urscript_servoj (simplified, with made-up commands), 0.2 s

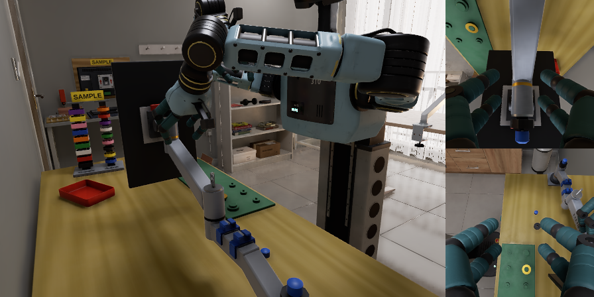R joints 107 34 -68 104 123 -76 76, 379 35 1158, -3 65 -76, 100 4 0, 48, tips 19 -32 131, 19 32 131, -19 32 131, -19 -32 131. L joints 105 34 -94 70 -47 74 34, 569 71 1046, 1 -65 -76, 100 1 0, 47, tips 19 32 131, 19 -32 131, -19 -32 131, -19 32 131. Torso joints 616. Base. Camera 794 665 1180, -47 -84 -27, -87 49 -4
right: servoj([1.8647, 0.5903, -1.1905, 1.8066, 2.1435, -1.3280, 1.3311])
right: rq_move(145)
right: set_thumb([0.019, -0.032, 0.131])
right: set_index([0.019, 0.032, 0.131])
right: set_middle([-0.019, 0.032, 0.131])
right: set_ring([-0.019, -0.032, 0.131])
left: servoj([1.8323, 0.5992, -1.6377, 1.2192, -0.8208, 1.2967, 0.5995])
left: rq_move(147)
left: set_thumb([0.019, 0.032, 0.131])
left: set_index([0.019, -0.032, 0.131])
left: set_middle([-0.019, -0.032, 0.131])
left: set_ring([-0.019, 0.032, 0.131])
set_torso([0.616])
set_base([0.000, 0.000, 0.0000])

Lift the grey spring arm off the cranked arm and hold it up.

right: rq_move(144)
right: set_thumb([0.019, -0.033, 0.130])
left: servoj([1.8043, 0.5711, -1.6284, 1.1877, -0.8121, 1.2808, 0.5673])
left: rq_move(145)
left: set_index([0.019, -0.031, 0.131])
set_base([0.000, 0.000, -0.0002])
